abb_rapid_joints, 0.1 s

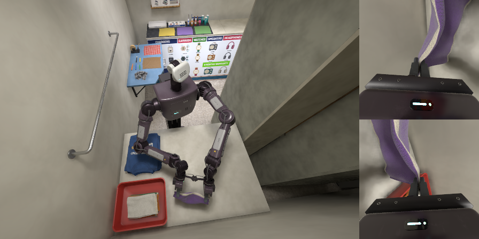R joints 34 33 -46 100 23 -87 -40, 636 -244 197, 63 -41 -66, 55 -35 75, 5. L joints 95 3 -120 59 -24 -5 32, 736 -89 197, 63 -41 -66, -56 35 -75, 5. Torso joints 771. Base. Camera 671 -229 1212, -48 19 -85, 40 92 -2
T_ROB_R: MoveAbsJ [33.8,32.7,-45.6,99.9,23.5,-87.2,-40.2], vmax, fine, tool0;
T_ROB_R: g_MoveTo 5.1;
T_ROB_L: MoveAbsJ [95.3,2.9,-119.9,58.5,-23.7,-5.1,31.6], vmax, fine, tool0;
T_ROB_L: g_MoveTo 4.9;
Set_torso [770.6];
Set_base [0.0,0.0,0.0];

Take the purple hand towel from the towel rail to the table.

T_ROB_R: MoveAbsJ [32.9,33.4,-48.4,100.6,24.7,-87.0,-38.3], vmax, fine, tool0;
T_ROB_R: g_MoveTo 0.0;
T_ROB_L: MoveAbsJ [95.0,4.6,-121.8,62.3,-22.0,-7.0,32.2], vmax, fine, tool0;
T_ROB_L: g_MoveTo 0.0;
Set_torso [769.5];
Set_base [-0.1,0.1,0.0];
